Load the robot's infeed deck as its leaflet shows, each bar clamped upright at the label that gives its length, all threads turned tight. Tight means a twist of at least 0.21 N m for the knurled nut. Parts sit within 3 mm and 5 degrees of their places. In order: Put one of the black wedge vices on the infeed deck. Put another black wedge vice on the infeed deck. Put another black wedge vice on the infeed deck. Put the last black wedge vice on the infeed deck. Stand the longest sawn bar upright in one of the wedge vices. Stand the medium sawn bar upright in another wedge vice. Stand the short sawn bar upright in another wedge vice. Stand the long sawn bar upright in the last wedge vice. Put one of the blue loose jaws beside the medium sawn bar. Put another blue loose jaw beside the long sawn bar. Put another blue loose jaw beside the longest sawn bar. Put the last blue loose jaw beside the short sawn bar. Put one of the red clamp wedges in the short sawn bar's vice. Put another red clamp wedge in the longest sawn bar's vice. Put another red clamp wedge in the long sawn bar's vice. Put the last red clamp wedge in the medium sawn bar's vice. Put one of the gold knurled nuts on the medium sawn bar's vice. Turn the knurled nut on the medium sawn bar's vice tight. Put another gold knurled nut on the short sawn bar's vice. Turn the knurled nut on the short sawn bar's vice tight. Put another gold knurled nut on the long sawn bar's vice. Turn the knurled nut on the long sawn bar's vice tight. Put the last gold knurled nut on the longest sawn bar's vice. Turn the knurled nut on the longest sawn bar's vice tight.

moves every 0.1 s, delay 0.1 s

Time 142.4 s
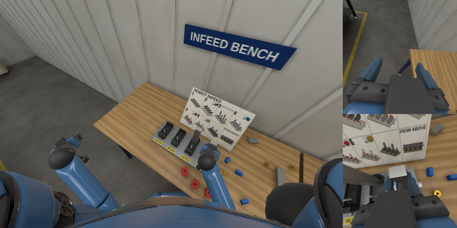C553 R560681328539571559584500446038e561647217 L367646321443560557568495573094e448652239

R502504502501500500500
R501504502
R501504502
R502504502
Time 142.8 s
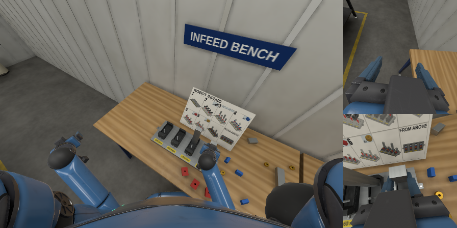C553 R560683329538571560584500446038e560647217 L367646321443560557568495573094e448652239

R501504501
R500504501
R500505500
R500505500
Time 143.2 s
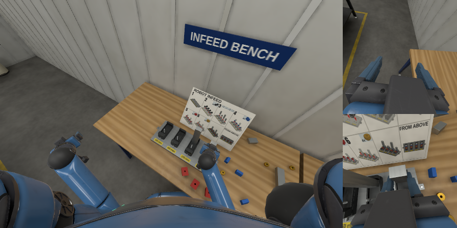C553 R561686330538571559584500446038e560647218 L367646321443560557568495573094e448652239

R500504500
R500502500
hold
hold
R500499500
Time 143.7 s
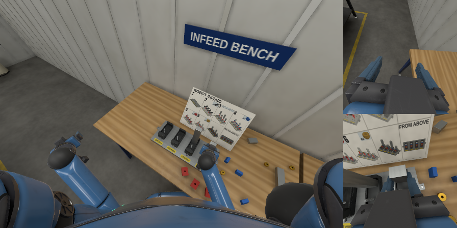C553 R561687330539570560584500446038e560647218 L367646321443560557568495573094e448652239

hold
hold
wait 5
R500500500500500500511
hold
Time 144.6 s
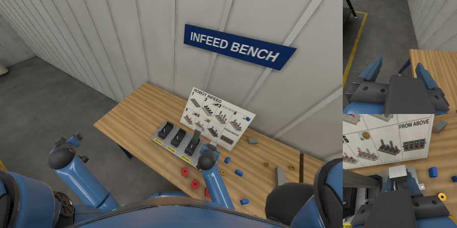C553 R561687330538571559584500446038e560647218 L367646321443560557568495573094e448652239

hold
hold
hold
hold
R499498498
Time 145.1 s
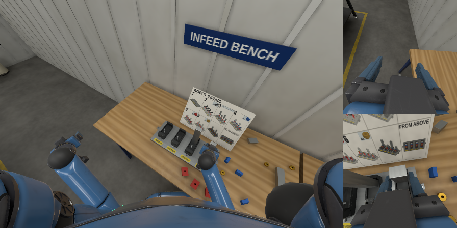C553 R561687330538571560584500446049e560647218 L367646321443560557568495573094e448652239

R497495495
R494488489
R492480484
R495475484498499499500
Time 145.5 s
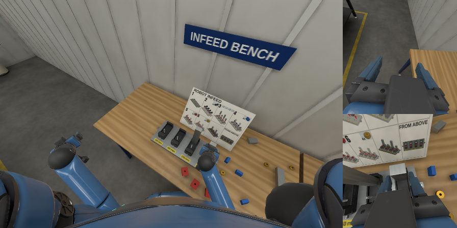C553 R559684327539571559584500446049e562646216 L367646321443560557568495573094e448652239

R503474488496497497500
R518474496491493493500
R532475502485490489513
R541479504481487487500
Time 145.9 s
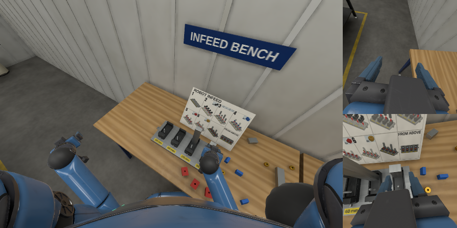C553 R561673322539573557587492451049e562646214 L367646321443560557568495573094e448652239

R546484505479484486500
R549490503477481487500
R550494501475479488500
R550498500475478489500
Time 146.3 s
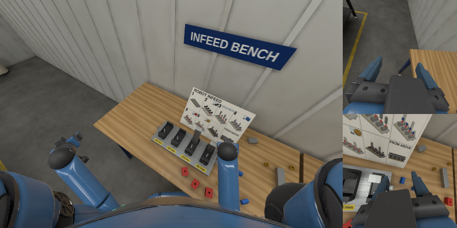C553 R581666324542580543591463480062e550650225 L367646321443560557568495573094e448652239

R549501500475477491500
R548504500475475494500
R547506501476474496500
R546509502477473498500
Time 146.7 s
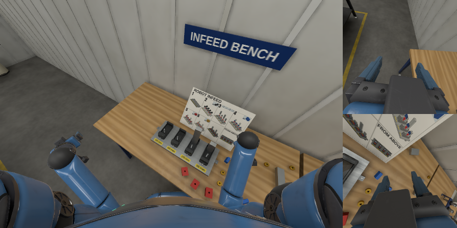C553 R602666324540588526584453529062e550652244 L367646321443560557568495573094e448652239

R544511504478472499500
R543514509480471501500
R542517514482470503500
R539521521483469505500
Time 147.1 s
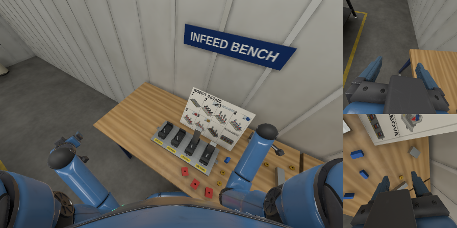C553 R621671326533594512561469573062e561651260 L367646321443560557568495573094e448652239

R535525529485469506500
R530529537488470506500
R524531541491471507500
R517529536494477506500
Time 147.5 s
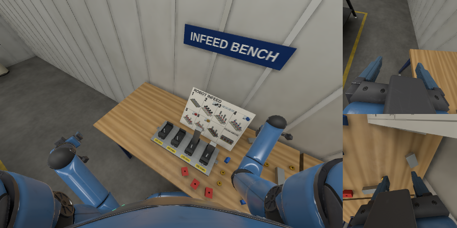C553 R637682338520598502522493597062e576644277 L367646321443560557568495573094e448652239

R510525527497485503500
R504518515499493501500
R501509506500498500500
R499504501
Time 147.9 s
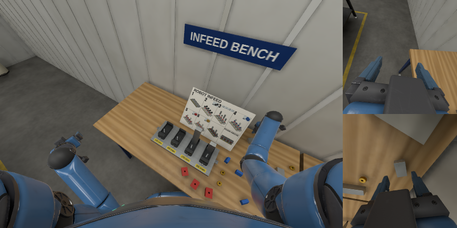C553 R642693350514599500497501600062e584636287 L367646321443560557568495573094e448652239

hold
R500501501
hold
hold
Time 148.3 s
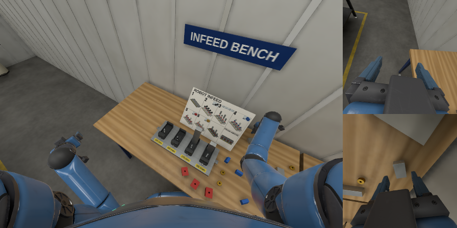C553 R643694350514599500497500600062e585636288 L367646321443560557568495573094e448652239

hold
R500504499
R501509499
R502516500
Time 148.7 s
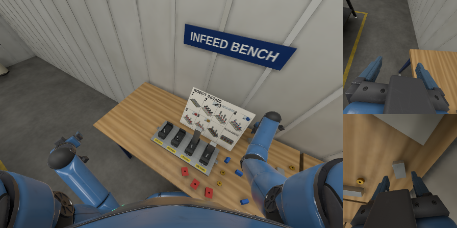C553 R643695350514599500497500600062e584636288 L367646321443560557568495573094e448652239

R503522501
R503522500500501500500
R503518500
R502512500
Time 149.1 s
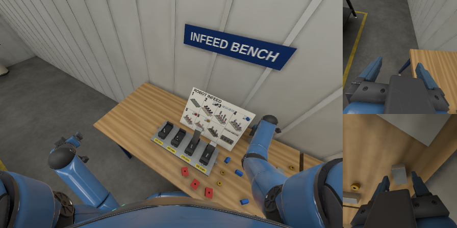C553 R644703351514599500498501600062e586634289 L367646321443560557568495573094e448652239

R501506500
R500502500
hold
hold
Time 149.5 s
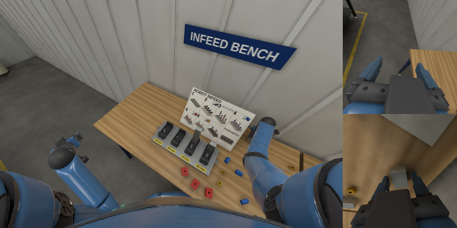C553 R644707351514599500498500600062e587633290 L367646321443560557568495573094e448652239

R500500500501500500460
R500500500501500500460
R500499499500500500460
hold
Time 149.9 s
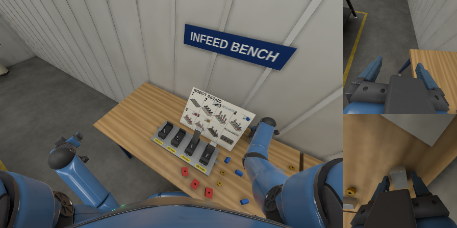C553 R644707351514599501498500600062e586634289 L367646321443560557568495573094e448652239

R500500500500500500460
R500500500500500500460
R500500500500500500490
R500500500500500500490
R500500500500500500490
hold
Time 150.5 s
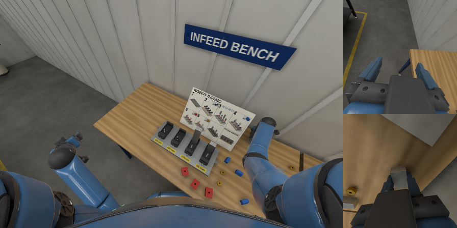C553 R644707351514599500498500600038e586634289 L367646321443560557568495573094e448652239

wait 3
R500497500
R500492500
R500483500
R500476500
R499477498500502500500
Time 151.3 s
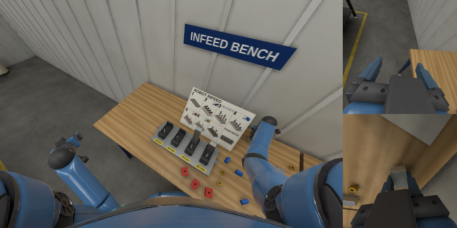C553 R644704350514599500498500600038e586634289 L367646321443560557568495573094e448652239

R497484494500505500500
R492493484500509501500
R487499474500514501500
R479503467500521500500
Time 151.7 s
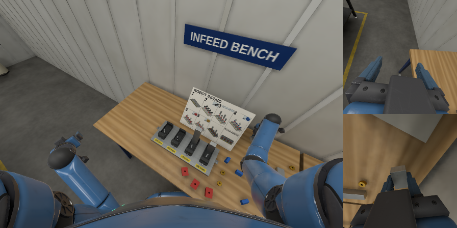C553 R643696347513599500506500600038e584637286 L367646321443560557568495573094e448652239

R474503466499525500500
R470503471499523501500
R470504478500520501500
R477510486500514500500
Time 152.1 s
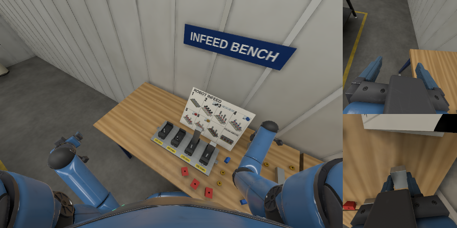C553 R632698334512599495538500592038e574645275 L367646321443560557568495573094e448652239

R485515493499508500500
R493512498
R498507500
R500504500
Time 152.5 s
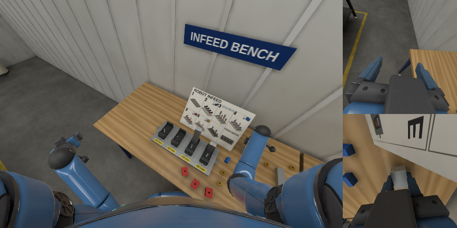C553 R625703329511599493551500586038e570647270 L367646321443560557568495573094e448652239

hold
hold
hold
R500500500
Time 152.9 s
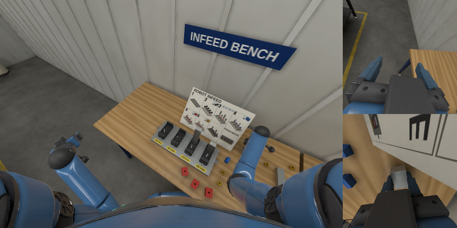C553 R625704329511599493551501586038e569647270 L367646321443560557568495573094e448652239

R500503501
R500505501
R500505500
R500505500
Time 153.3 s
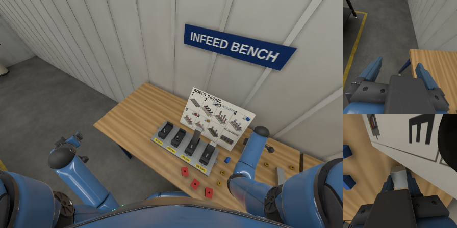C553 R625706330511599493551501586038e570647270 L367646321443560557568495573094e448652239

R500504500
hold
hold
hold
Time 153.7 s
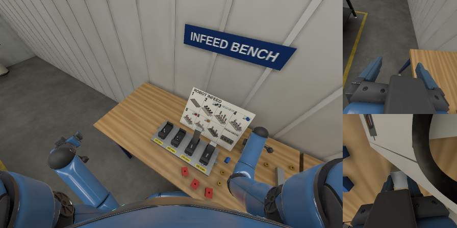C553 R625707330512599493551500586038e570647271 L367646321443560557568495573094e448652239

R499501499500500501516
hold
hold
hold
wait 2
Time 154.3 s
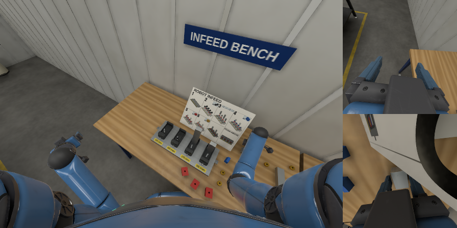C553 R625707330511599493551500586054e570647270 L367646321443560557568495573094e448652239

hold
hold
R500496500
R499491501
R499483501
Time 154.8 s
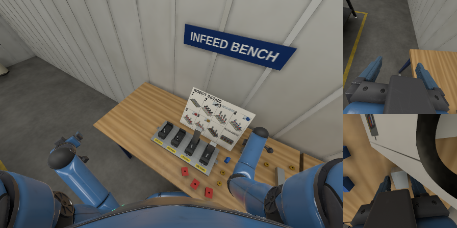C553 R624707330511599493551501586054e570647270 L367646321443560557568495573094e448652239

R498477501500501500500
R499480501501507501500
R500487500502515502500
R501490499503524503500
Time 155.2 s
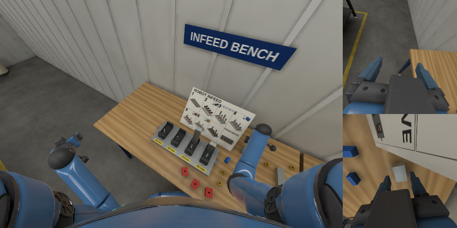C553 R624699330510599493555500584054e570647271 L367646321443560557568495573094e448652239

R502491499503530504500
R502493499503534505500
R503494497503536506500
R503494497502537506500
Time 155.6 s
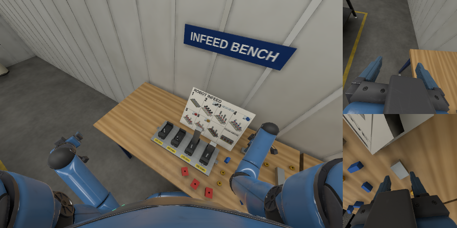C553 R624695330502600495585501553054e572646272 L367646321443560557568495573094e448652239

R504494498501537506500
R504496498500537507500
R504498497500537507500
R504501497499536507500
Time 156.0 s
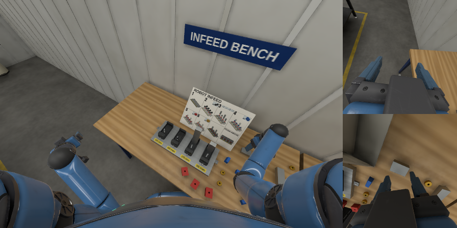C553 R626693329490600499600510499054e576645272 L367646321443560557568495573094e448652239

R504502498498536508500
R503503498498536508500
R503504498497536509500
R503505498496536509500
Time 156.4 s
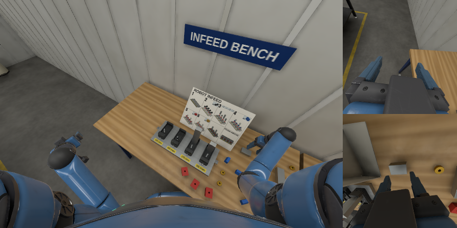C553 R628694328480598505582519447054e580644272 L367646321443560557568495573094e448652239

R503504498495536509508
R503504498494536510500
R504503498494535511500
R505503498494535511500
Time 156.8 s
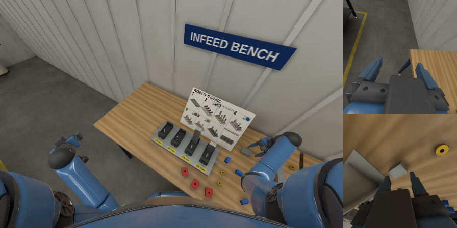C553 R629696327471595512539523411054e583643271 L367646321443560557568495573094e448652239

R506501497493535512500
R506498497492534512500
R505496497492532512500
R504494498493528511500
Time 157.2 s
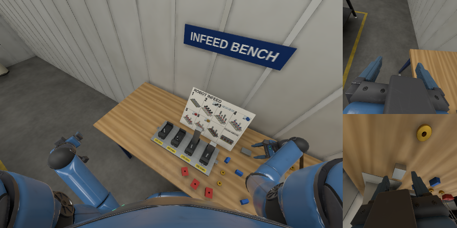C553 R632696326462591519484514402062e587642270 L367646321443560557568495573094e448652239

R504493498494523510500
R502496499496515507500
R500500500497508503500
R498502501
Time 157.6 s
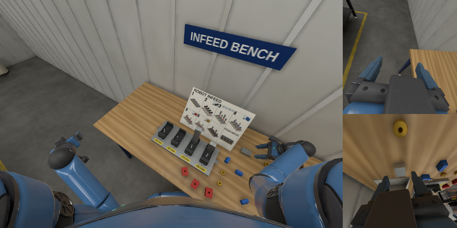C553 R633694325457587525451501413062e590641269 L367646321443560557568495573094e448652239

R498503501500500500500
R499502501
R499501500
hold
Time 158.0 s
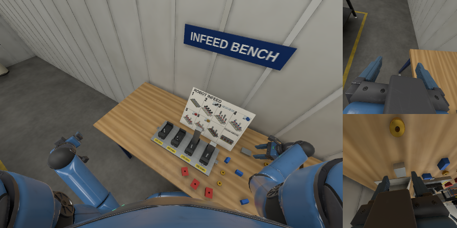C553 R632695325457587525449500414062e589641269 L367646321443560557568495573094e448652239

R500500500
hold
hold
R498504501
R496509502
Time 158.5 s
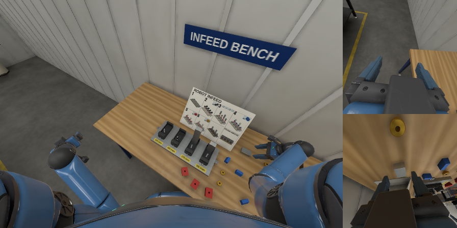C553 R632695326457587525449500414062e589641269 L367646321443560557568495573094e448652239

R492515504
R490520506
R490520506
R491517505
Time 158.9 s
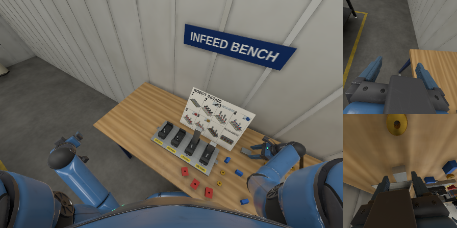C553 R629703328457587525449500414062e588642270 L367646321443560557568495573094e448652239

R494512503
R497506502
R499502501
hold
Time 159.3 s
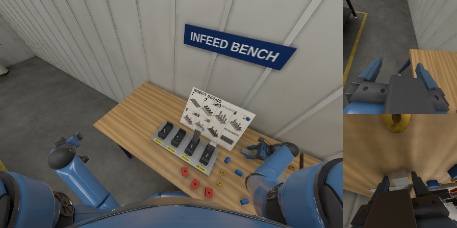C553 R627707329457587525449500414062e587642270 L367646321443560557568495573094e448652239

hold
R500500500500500500460
R500500500500500500460
R500499500500500500460
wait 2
R500500499500500500460
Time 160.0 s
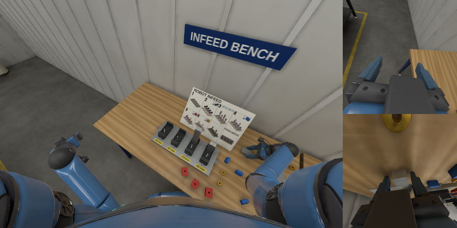C553 R627707329457587525449500414050e587642270 L367646321443560557568495573094e448652239

R500500500500500500462
hold
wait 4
R500497500
R499491499
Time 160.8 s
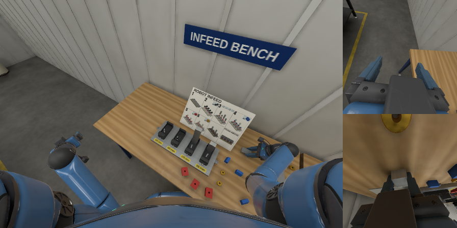C553 R627707329457587525449500414038e587642270 L367646321443560557568495573094e448652239

R497480498500499500500
R494470496500499499500
R486464492500498494500
R478464489501496488500
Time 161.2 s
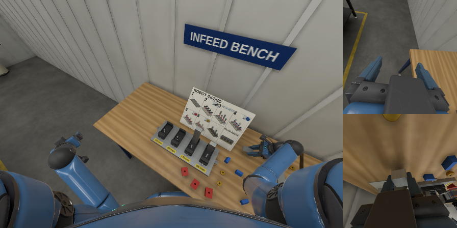C553 R625697328459588525450501414038e584644268 L367646321443560557568495573094e448652239

R472465488502495484500
R467464490503494481500
R462464494504492479500
R457464502503489477500
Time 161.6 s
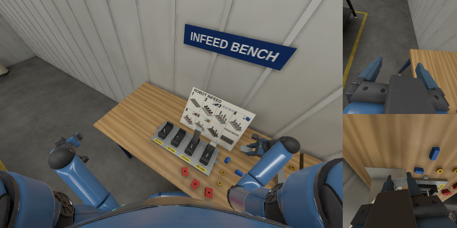C553 R612681323482595526459517410038e567650260 L367646321443560557568495573094e448652239

R454466511502486477500
R453470521500483478500
R453475529499480478500
R454480535497479478500
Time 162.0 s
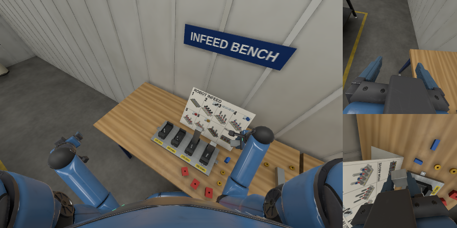C553 R592667329510596527489528405038e555652253 L367646321443560557568495573094e448652239

R455483540496480478500
R456485543495480479500
R456487544494481479500
R456490543493483481500
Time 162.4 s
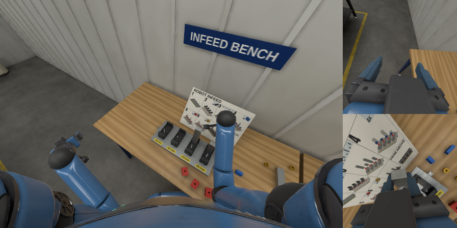C553 R572660347534590526527518405038e552651262 L367646321443560557568495573094e448652239

R455493542493484483500
R452497539494485484500
R450503534498486485500
R449511525505484486500
